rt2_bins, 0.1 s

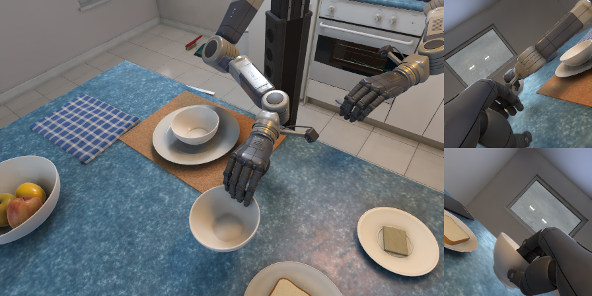R 639 -519 999, 43 -52 -73, 57 -47 67, 1, tips 17 38 124, 21 58 125, 4 51 124, -12 51 121, -28 58 109. L 526 -179 1030, 5 -58 -82, -7 81 -58, 34, tips 15 -22 125, 21 -71 125, 4 -71 125, -13 -72 122, -28 -73 109. Camera 960 -647 1517, -67 18 -72, 34 94 -8

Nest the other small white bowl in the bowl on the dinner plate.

0 119 129 137 128 128 122 255 128 128 128 128 128 128 128 128 128 128 128 128 128 128 128 128 128 128 128 128 128 165 128 128 128 128 128 128 128 128 128 128 128 128 128 128 128
